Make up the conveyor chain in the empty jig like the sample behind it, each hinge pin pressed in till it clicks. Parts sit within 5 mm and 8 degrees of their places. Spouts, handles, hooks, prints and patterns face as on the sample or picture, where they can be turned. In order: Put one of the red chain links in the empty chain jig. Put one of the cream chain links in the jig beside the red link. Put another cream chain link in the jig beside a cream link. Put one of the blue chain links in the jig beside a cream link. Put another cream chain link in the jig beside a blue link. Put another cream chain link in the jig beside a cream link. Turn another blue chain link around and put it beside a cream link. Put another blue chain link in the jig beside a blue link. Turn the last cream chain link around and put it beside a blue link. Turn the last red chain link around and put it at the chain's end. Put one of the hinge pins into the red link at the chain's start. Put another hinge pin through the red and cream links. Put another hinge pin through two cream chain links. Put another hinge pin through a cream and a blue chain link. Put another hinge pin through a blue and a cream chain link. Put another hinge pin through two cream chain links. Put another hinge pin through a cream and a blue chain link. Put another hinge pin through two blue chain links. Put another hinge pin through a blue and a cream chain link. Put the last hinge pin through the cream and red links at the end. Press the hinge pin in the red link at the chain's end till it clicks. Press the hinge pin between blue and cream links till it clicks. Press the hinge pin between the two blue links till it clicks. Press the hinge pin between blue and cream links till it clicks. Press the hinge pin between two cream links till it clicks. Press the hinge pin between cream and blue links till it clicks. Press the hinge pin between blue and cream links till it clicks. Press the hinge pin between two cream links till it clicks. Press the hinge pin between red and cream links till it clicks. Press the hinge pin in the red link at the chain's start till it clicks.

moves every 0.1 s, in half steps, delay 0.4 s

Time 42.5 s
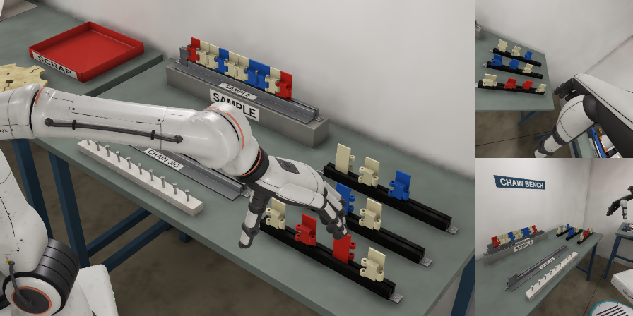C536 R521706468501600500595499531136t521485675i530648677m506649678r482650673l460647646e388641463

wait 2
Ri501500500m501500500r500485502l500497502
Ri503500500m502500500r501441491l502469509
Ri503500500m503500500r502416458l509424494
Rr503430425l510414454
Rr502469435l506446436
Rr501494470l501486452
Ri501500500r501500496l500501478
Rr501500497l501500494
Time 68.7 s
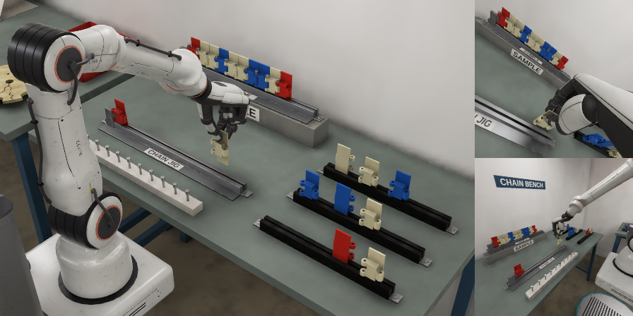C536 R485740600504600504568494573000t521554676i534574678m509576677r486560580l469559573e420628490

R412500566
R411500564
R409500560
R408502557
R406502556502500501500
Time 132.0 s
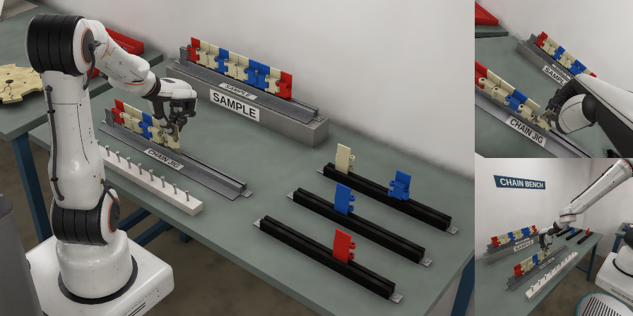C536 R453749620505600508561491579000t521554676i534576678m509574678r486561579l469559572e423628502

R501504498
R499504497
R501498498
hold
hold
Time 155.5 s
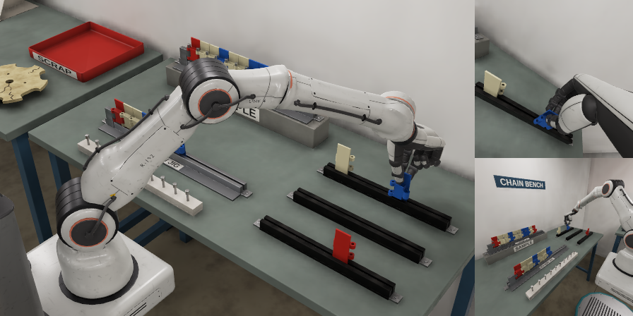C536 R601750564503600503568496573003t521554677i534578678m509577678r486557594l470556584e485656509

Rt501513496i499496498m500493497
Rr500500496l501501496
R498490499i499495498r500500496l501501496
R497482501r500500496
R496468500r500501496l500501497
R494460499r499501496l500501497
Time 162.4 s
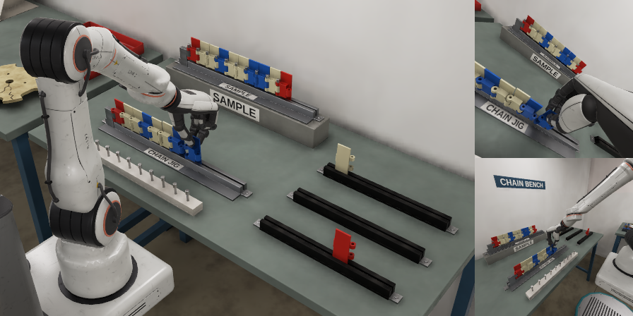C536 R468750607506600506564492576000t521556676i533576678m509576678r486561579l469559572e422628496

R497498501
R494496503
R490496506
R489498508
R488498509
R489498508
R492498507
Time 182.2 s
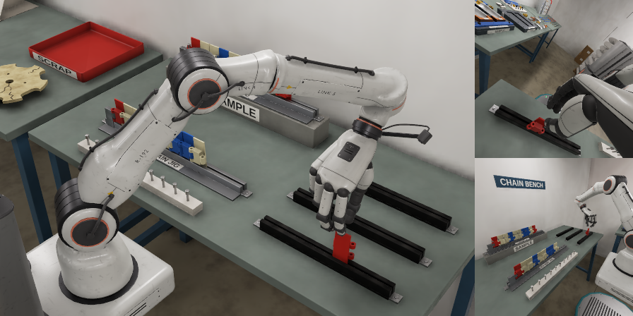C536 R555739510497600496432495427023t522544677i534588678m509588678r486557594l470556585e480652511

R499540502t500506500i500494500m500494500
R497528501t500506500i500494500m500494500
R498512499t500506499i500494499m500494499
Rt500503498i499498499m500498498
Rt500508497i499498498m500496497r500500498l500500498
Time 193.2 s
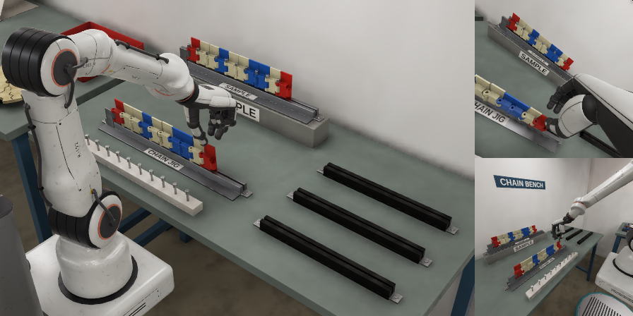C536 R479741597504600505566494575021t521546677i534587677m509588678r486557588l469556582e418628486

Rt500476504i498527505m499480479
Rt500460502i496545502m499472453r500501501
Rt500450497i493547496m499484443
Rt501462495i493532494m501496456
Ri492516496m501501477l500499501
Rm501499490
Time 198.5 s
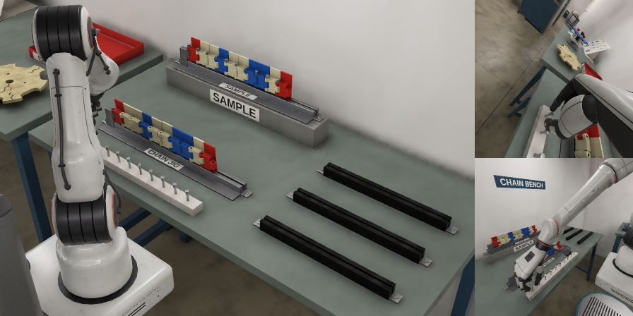C536 R390761629508599507432500573009t522544676i522586678m509562605r486557594l469555585e419633523

Rt499504500
R501498498t500504500i500500499
R501494498t500502499i501495498m500500499r500500499l501500499
R501488498t501505498i502491497m500500496r500500496l501501497
R501476498t500505498i501490497m500499495l501501496
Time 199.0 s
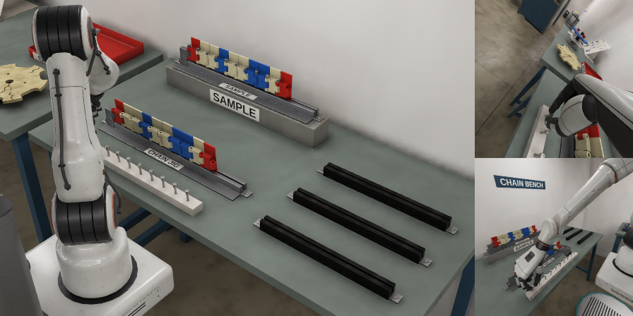C536 R390761630507599507432500573000t522549676i523579679m509562605r486557594l469555585e419633523

R503466499t501507498i501492498m500500495r500500496l501501496
R506458506501502498500m500500495r500500496l501501496
R510454515m500500496r500500496
R517456532504502497500m500500496r500501496l500501497
R528458549505504496500m500500496r500501496l500501497
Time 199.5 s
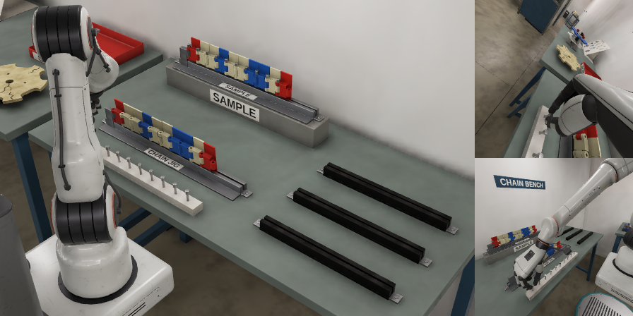C536 R390758630507599507432500573000t521549676i523577678m509562602r486557591l470556582e419632521

R537466563505508496500
R541470572506508497500m500500496r499501496l500501497
R537476566507506495500
R531480553507506495500m500501497r499501497l500501497
R520484538m500501497r500502498l500501498
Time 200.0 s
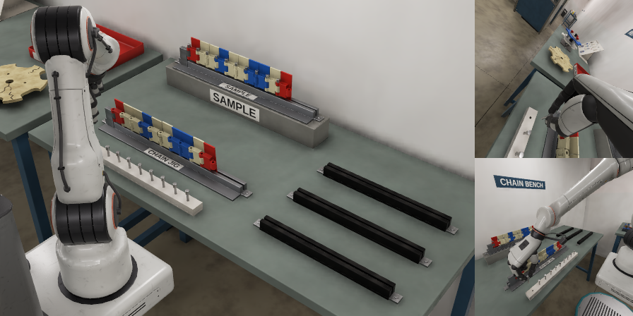C536 R394747637510599509434499575000t521550676i523577678m509562595r486557585l470558577e420632520

R514490524504502497500
hold
R503498499m500501499r499502499
R499498497503500499500
hold
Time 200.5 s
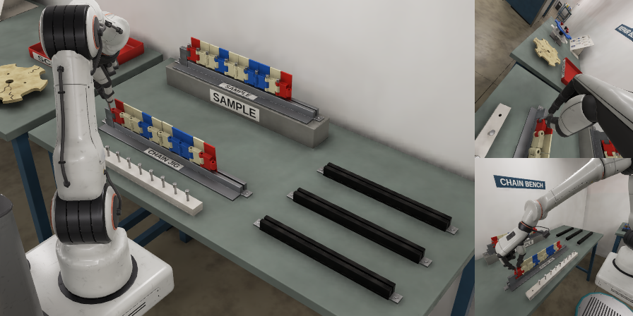C536 R403741653513598512438499579000t521550676i523577678m509563590r486559580l469559573e421635528

hold
hold
R502498496
hold
hold
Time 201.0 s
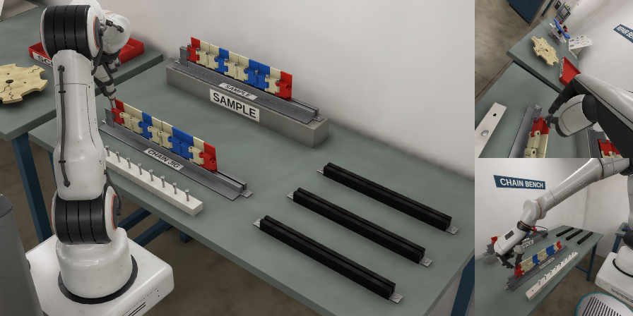C536 R403741655515598514439498579000t521550676i523577678m509564589r485561579l469560572e421635528

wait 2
R501500498
R501504498
R502506501
R502506501
R501504503
R502504501
R502506501
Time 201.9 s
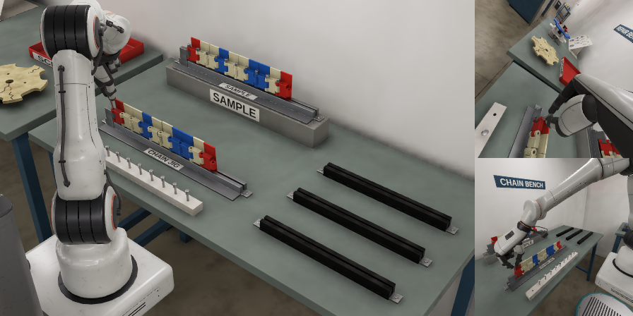C536 R404742655514598514439498579000t521550676i523577678m509564589r485561579l469560572e421635529

R504508502498500504500
R506506506494500506500
R508504507492500507500
R504504505492500507500
R504508502494500506500
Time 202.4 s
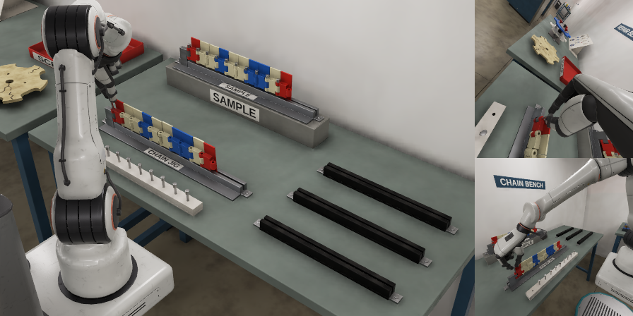C536 R404744656514598514439498579000t521550676i523577678m509564589r485561579l469560572e421636530

R504508502495500504500
R503504499
hold
hold
R499502497t502505499i501495499
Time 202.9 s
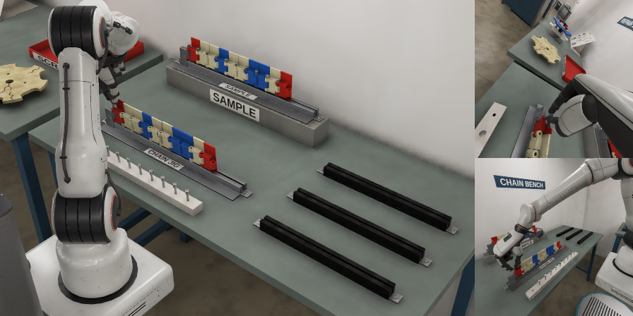C536 R405746657509599507439500579000t521550676i523577678m509564589r485561579l469560572e422639535

Rt500502499i500498499
R499504497t500499500i500501500
R500502496t500499500
R500496496t500498500i500502500
R499486493t500498500i500503500
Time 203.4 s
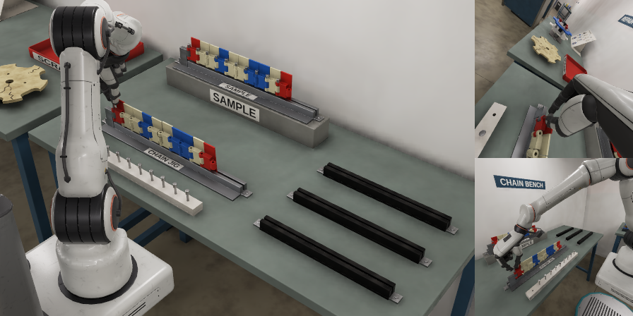C536 R405747657508599506439500579000t522550676i523577679m509564589r485561579l469560572e422639536

R497482480t500495500i499507500m500499502r500499501l500499501
R495482463500498500500t500490500i498514499m500498507r500498506l501497504
R493492442500496500500t500489500i498514499m500499506r500498505l502496506
R491506425500494500500t500493500i499510500m500499510r500498509l501498507
R487524411500492500500t500499500m500500506r500500506
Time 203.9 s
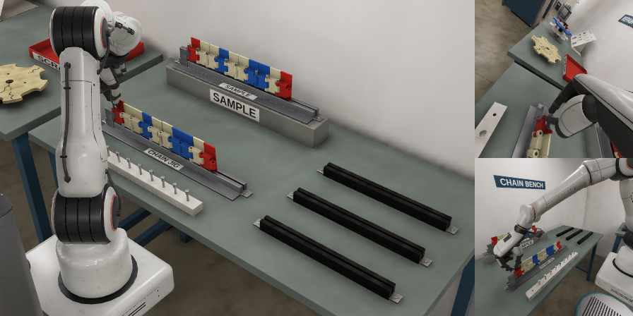C536 R405746657508599506439500579003t521547676i523579678m509564589r485561579l469560572e422639536

R487536407498492499500m499501506r500500505l500500503
R489540415498494499500m499500503r500500503l501500502
R491534429m500500503r500500503l501500502
R494524449497496501500m500500503r500500502l501500503
R496514469m500500503r500499502
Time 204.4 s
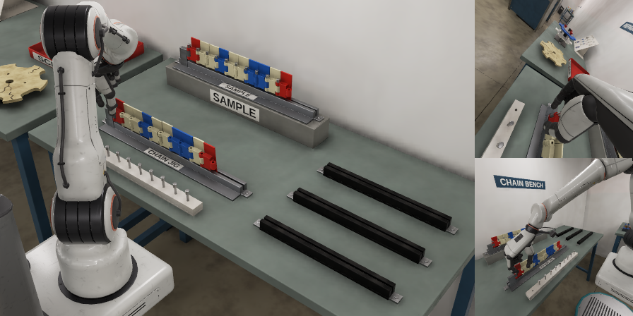C536 R403747641508599507435499576021t521536676i522596678m509562600r486558589l469556580e422633523

R500506484
hold
R501500498500500500500
hold
hold
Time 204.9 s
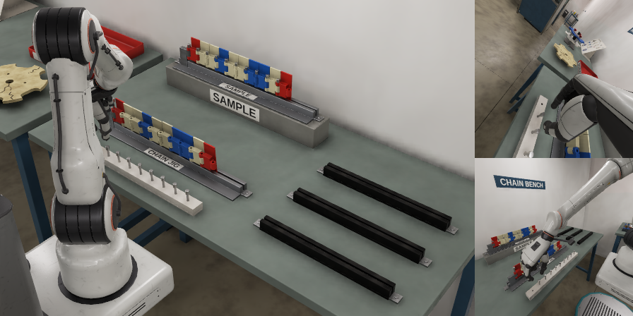C536 R400755625508599507432500574020t521537676i522596678m509562604r486558593l470556584e421630515

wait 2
R496502495t500504501i500495500
R493508492
R491516491t500504500i500494500
R493522492t500506500i500494500
R497520494i500494500
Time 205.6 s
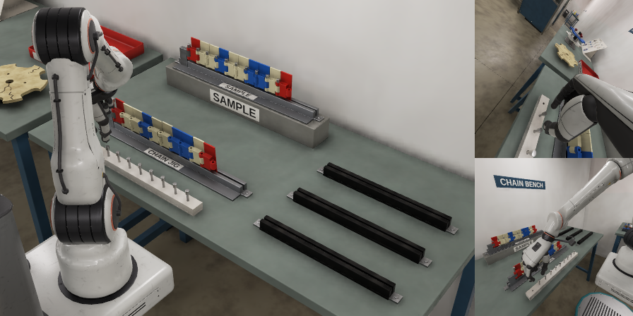C536 R400755624508599507432500574020t521537676i522596678m509562605r486557594l470556584e421630515

R500514496t500505500i500494500
Rt500505500i501494500
R501500498t500505500i501494500
Rt500505500i501494500
Rt499505500i500494500
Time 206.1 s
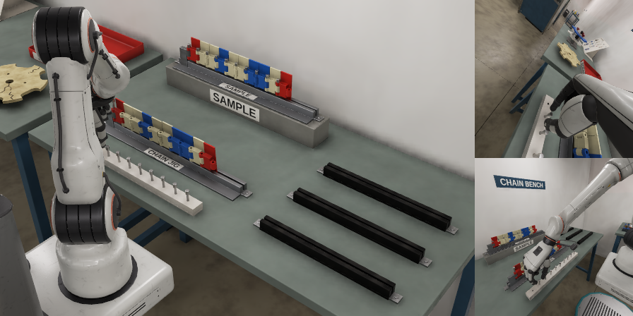C536 R398760622508599507432500574009t522545677i522587678m509562605r486557594l470556584e421631517

Rt500502499i500497499
Rt501505498i501494498m500500499r500500498l500500499
Rt501508497i501492497m500500495r500500496l501500496
Rr500500496
R501494498t500509498i501491497m500500495r500500496l501501496
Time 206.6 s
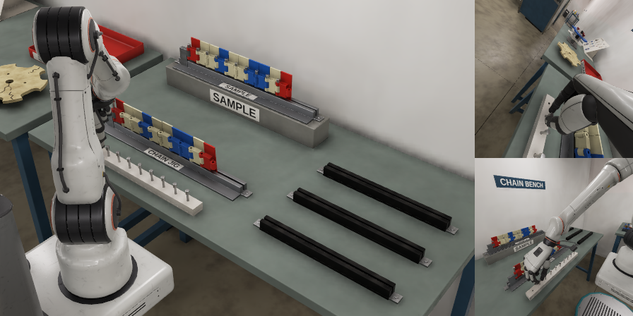C536 R398761623508599507432500574000t521551677i523580679m509562605r486557594l470556584e421631517

R501486498m500500496r500500496l501501496
R501474498t501508498m500500496r500501496
R502466501m500500496r500501496l500501497
R505458507m500500496r500501496l500501497
R510456515501500498500m500500496r500501496l500501497
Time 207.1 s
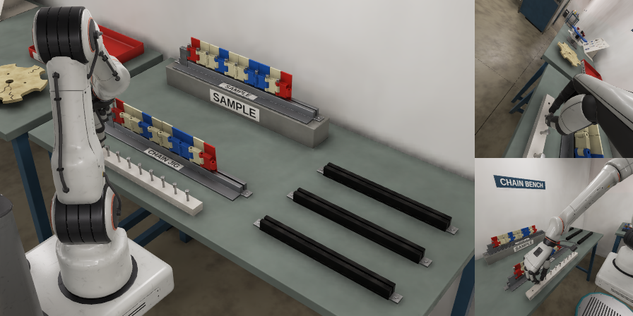C536 R398761622508599507432500574000t521551677i523579679m509562600r486557589l470556580e421631517

R520456531m500500496r500501496l500501497
R527460546504500497500m500501496r499501497
R537466563505500496500
R542470570507500495500m500501498r499502499l500501499
R539474567507500495500
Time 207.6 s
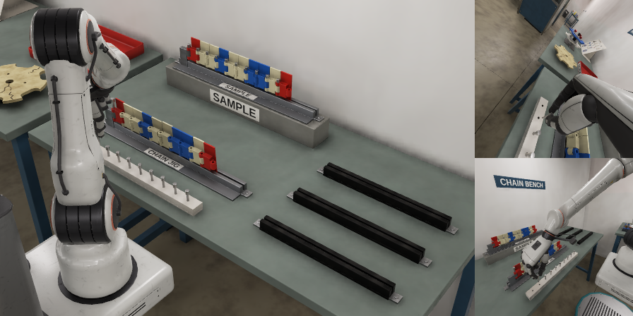C536 R399751624508599508432500574000t521552677i523579679m509562594r486558583l470558575e421630513

R532480554507500495500
R523486537
R514490521504500497500
R507494508
hold
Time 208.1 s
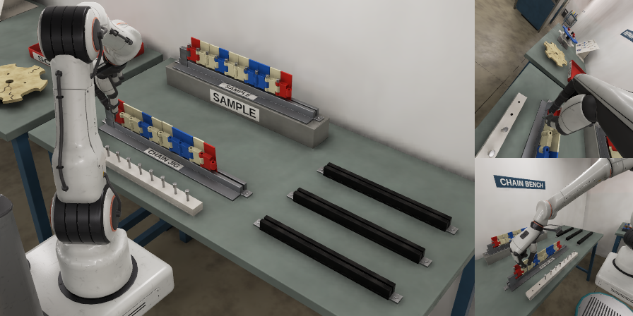C536 R409743641512599512432499574000t521552677i523579679m509564590r485560580l469559572e423632520

hold
hold
hold
hold
R501498498
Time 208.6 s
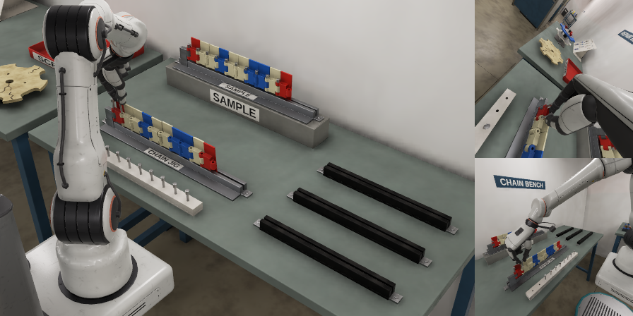C536 R412741647514598514432499573000t521552677i523579679m509564590r485560580l469560572e424633524

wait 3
R499500497501500498500
R496502500500500496500
R493504501
R496504503
R501504503
R501506503
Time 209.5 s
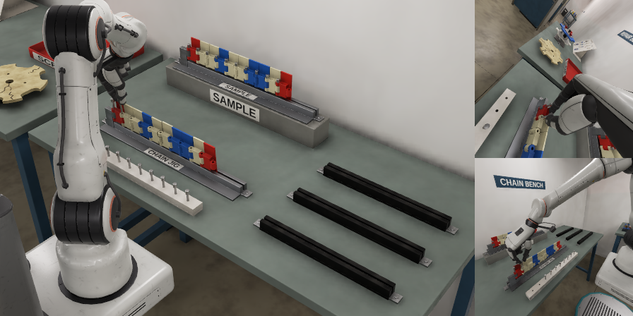C536 R412741647514598514432499574000t521552677i523579679m509564590r485560580l469560572e423633524

R502508501
R502508501
R504506500499500502500
R507504504493500505500
R509504505492500507500
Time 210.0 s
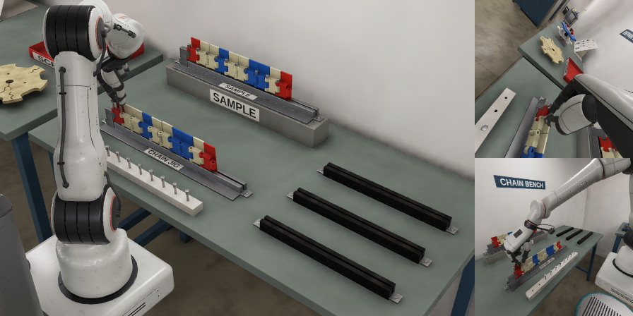C536 R411743648516598514432500574000t521552677i523579679m509564590r485560580l469560572e423634525

R505508503493500505500
R504508502495500504500
R502508501
R503504499499500502500
hold
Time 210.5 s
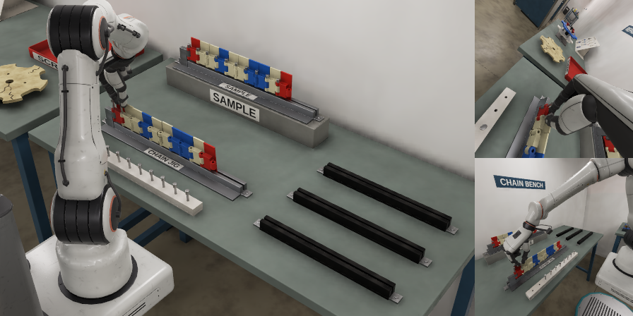C536 R412745650513599510432501573000t521552677i523579679m509564590r485560580l469560572e424636529

hold
hold
R499502497t501505498i501495498
Rt500501500i500499500
R500504496t500499500i500501500
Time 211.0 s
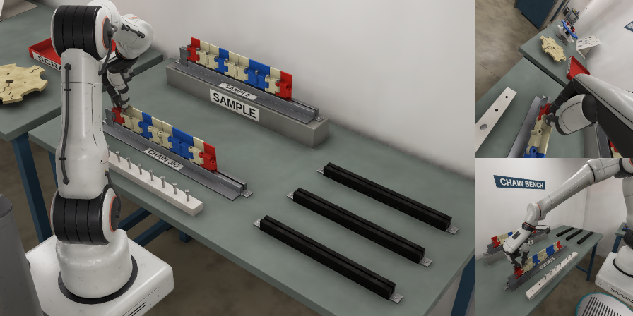C536 R413747650511599507432502573000t521552677i523579678m509564590r485560580l469560572e425637532

R500502496t500499500i500501500
R500494496t500498500i500502500
R501486494500500500500t500498500i499503500
R499482481t500494500i499508500m500500503r500499502l500499502
R496482466t500489500i498512500m500501506r501496505l501497507
R492492443499500502500t500489500i499513500m500500507r500498508l501498505
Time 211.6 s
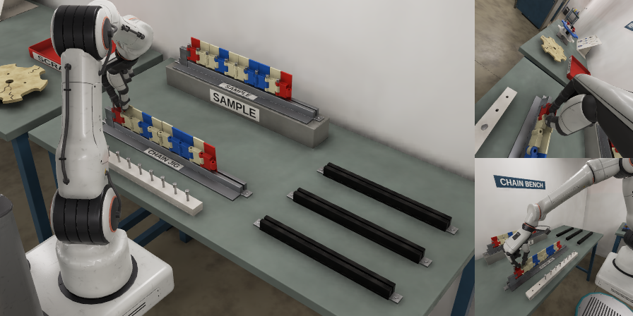C536 R413747650510599507432502573001t521550677i523580679m509564590r485560580l469560572e425637532

R491506425t500493500m500498509l501498507
R491524411499500502500m500499506r500500504l501499506
R488536407501500503500r500500503
R489540415498500504500m499500503r500500503
R491534427r500500503l501500502
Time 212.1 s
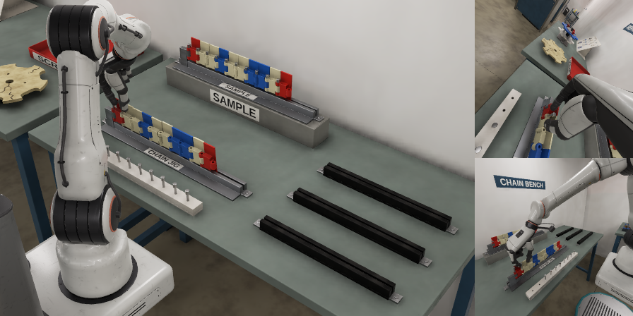C536 R412744643510599507432501573018t521539677i521592678m509564595r486557585l469557578e424634525

R494524452m500500503r500500503
R496514469m500500502r500500503
R500506484m500500502
hold
hold
